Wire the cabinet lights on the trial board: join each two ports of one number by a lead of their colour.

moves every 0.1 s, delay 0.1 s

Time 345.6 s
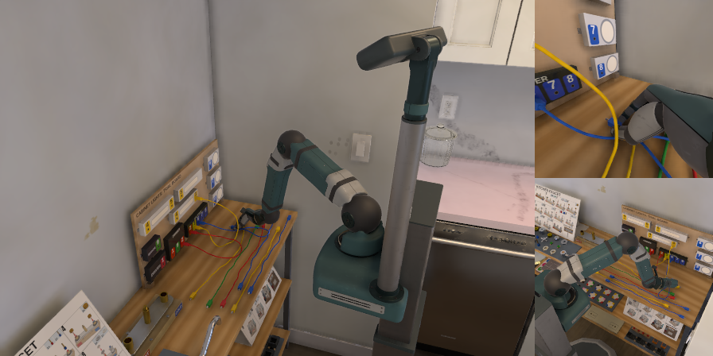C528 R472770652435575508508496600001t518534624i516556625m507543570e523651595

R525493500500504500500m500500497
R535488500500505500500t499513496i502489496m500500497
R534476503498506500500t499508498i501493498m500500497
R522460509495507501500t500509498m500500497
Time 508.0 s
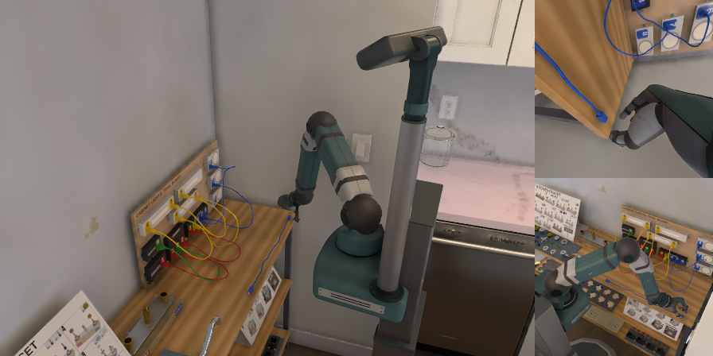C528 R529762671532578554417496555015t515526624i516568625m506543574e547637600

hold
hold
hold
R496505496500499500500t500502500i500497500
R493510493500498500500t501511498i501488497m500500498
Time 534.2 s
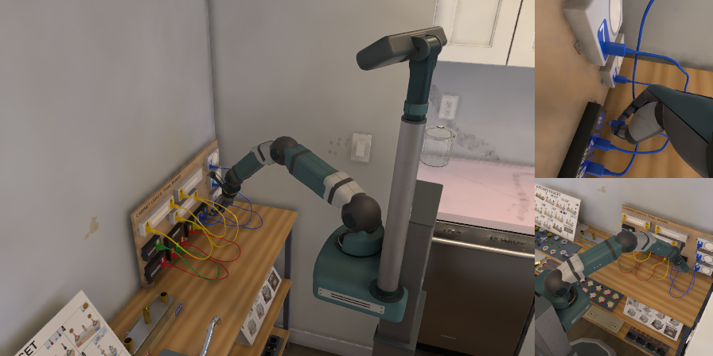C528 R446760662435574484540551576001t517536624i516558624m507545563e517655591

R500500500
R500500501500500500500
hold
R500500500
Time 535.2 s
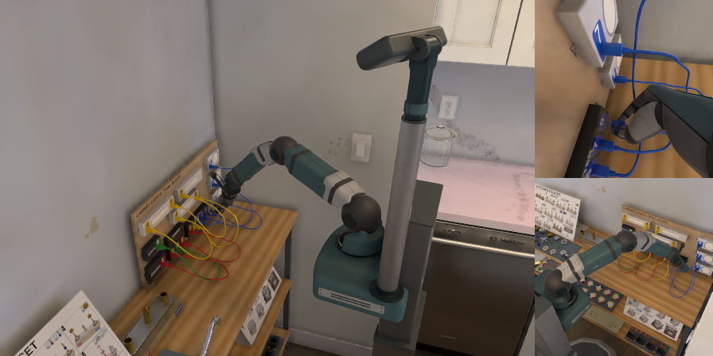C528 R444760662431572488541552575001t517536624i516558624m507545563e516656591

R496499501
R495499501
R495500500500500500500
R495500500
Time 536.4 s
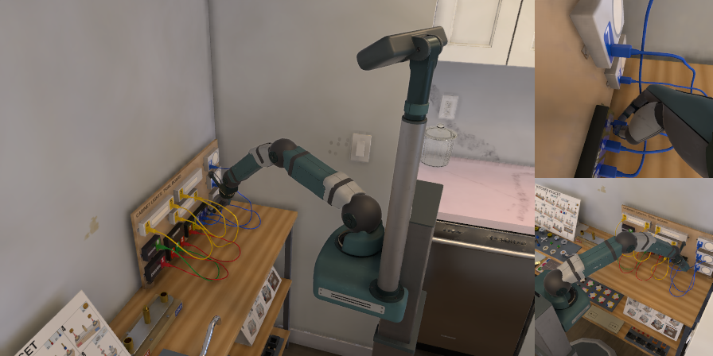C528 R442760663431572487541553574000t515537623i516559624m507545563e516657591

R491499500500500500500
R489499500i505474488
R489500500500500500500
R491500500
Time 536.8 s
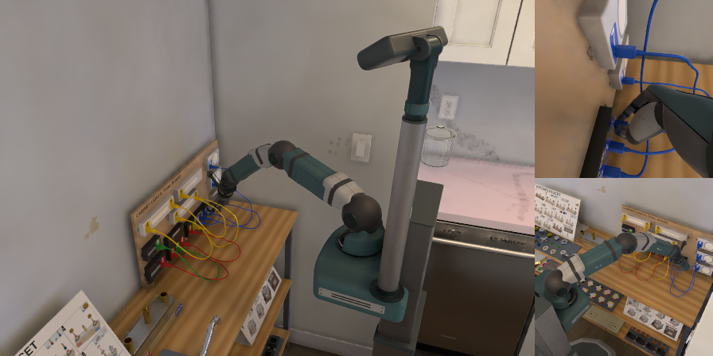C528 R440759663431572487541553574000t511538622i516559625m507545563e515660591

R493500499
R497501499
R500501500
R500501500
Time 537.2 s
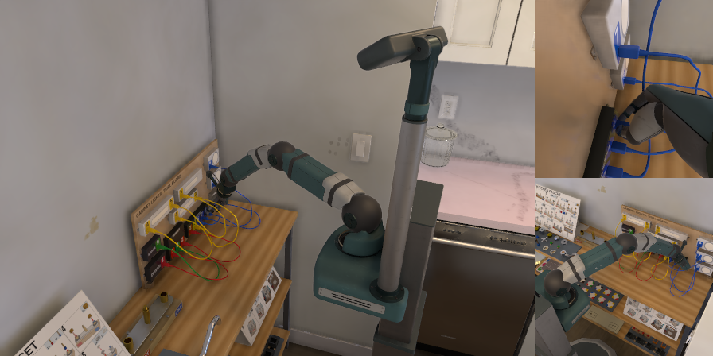C528 R440759663431572487541553574000t511539622i516559625m507545562e515659591

hold
hold
R499500499t506522491i504476489m500500501
Rt505509497i502488496m500500504
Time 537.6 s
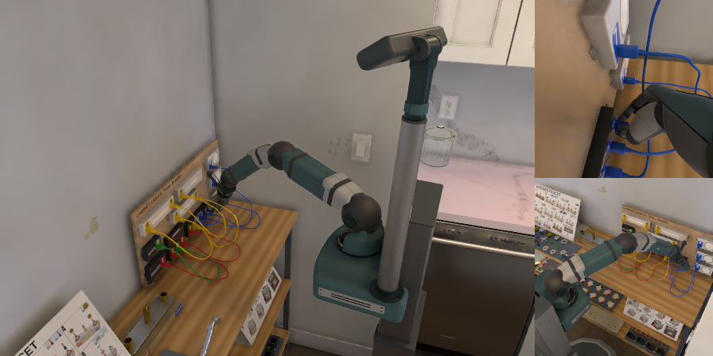C528 R440759663431572487541553574000t511538622i516559625m507545562e515659591

R499499500t504493501i499503500m500499508
R500498500t503488502i498508501m500501508
R505493499t503487502i498509501m500500503
R511485498500501500500t502488501i499506500m500500502
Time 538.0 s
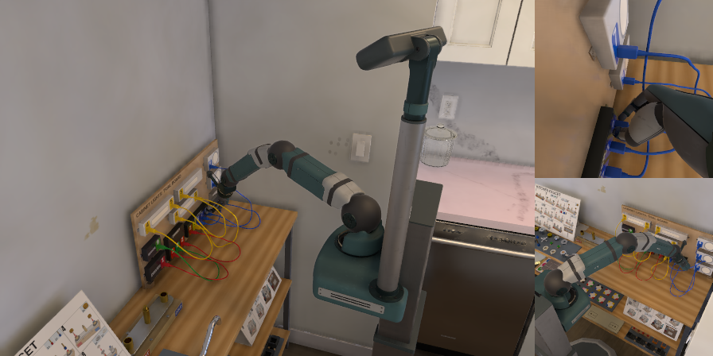C528 R441759663431572487541553574009t514531624i516565626m507545571e515659591

R519476498500502500500t500495500i499502499m500500502
R526469497500503500500t499500500
R534463494500504500500t500502500i500499500m499500502
R541459491500504500500t500502500
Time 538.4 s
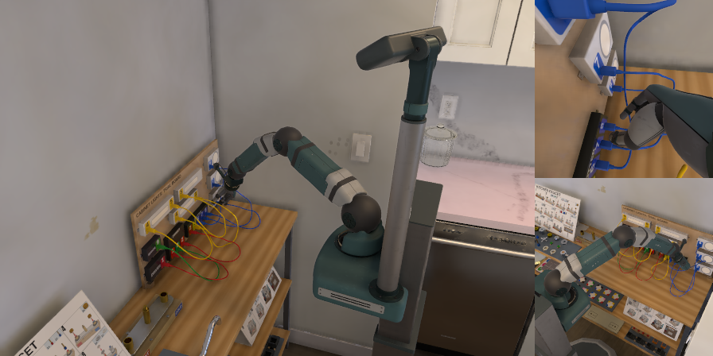C528 R450748662431571490543553573018t515524624i515568625m507545573e519646590

R545457489500504500500m500499501
R547458488499505499500m500499501
R548460488499505499500
R547463488499505499500
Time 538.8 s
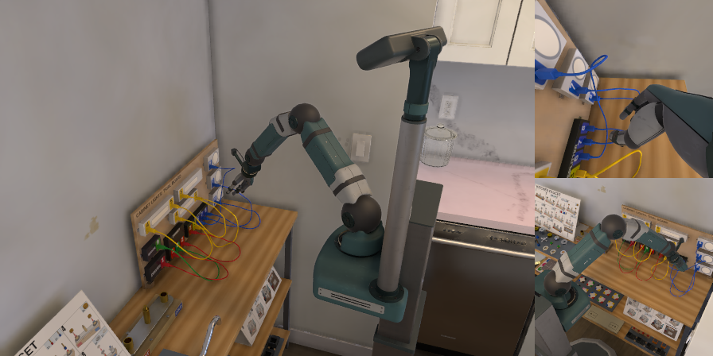C528 R472727656430571496549553569015t515525624i515568625m506543574e534620580

R543467490499505500500
R537472491500505500500
R528480493499504500500
R520487496499503499500
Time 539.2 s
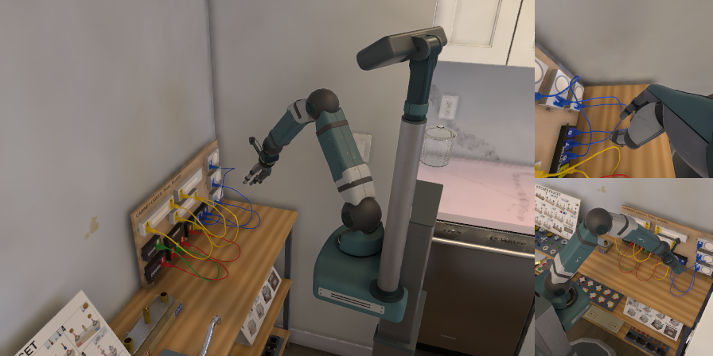C528 R487715652430571501554553565015t515525624i515568625m506543574e545608571

R510494499
R503497500
hold
hold
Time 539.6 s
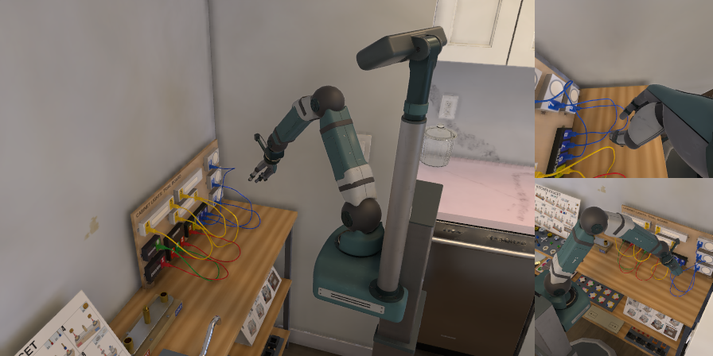C528 R490713651430571501555553564015t515525624i515568625m506543574e546606570

hold
hold
hold
hold
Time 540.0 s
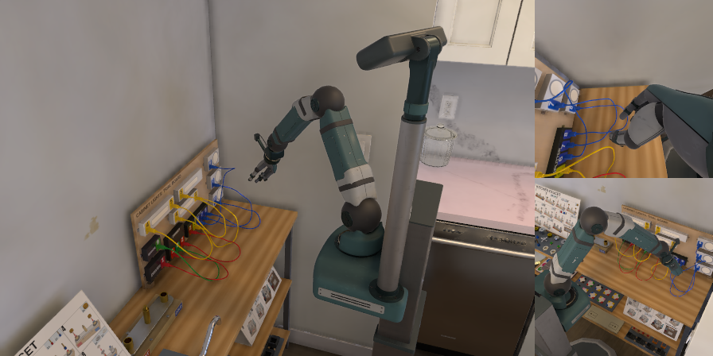C528 R490713651430572501555553564015t515525624i515568625m506543574e546606570

hold
hold
hold
hold
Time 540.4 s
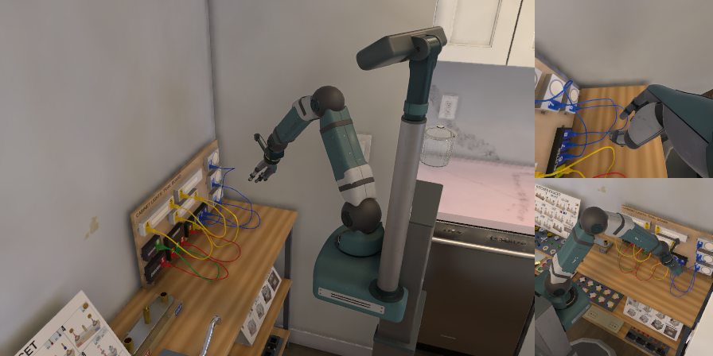C528 R490713651430572501555553564015t515525624i515568625m506543574e546606570

done
